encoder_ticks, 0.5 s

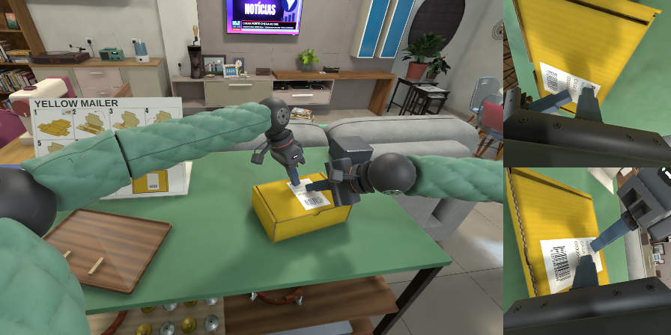R joints 108 36 -97 117 -111 45 -24, 751 77 89, 52 59 -62, 62 23 75, 0. L joints 114 42 -104 98 124 -74 -16, 779 117 88, -6 -39 -92, 92 34 -20, 0. Torso joints 455. Camera 248 258 498, 82 -2 -57, -1 -100 3
3278,2457,942,3379,781,2559,1773,0,3349,2530,868,3168,3463,1207,1864,0,455

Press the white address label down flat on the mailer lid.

3287,2494,947,3459,757,2584,1822,0,3345,2530,865,3169,3461,1209,1863,0,454
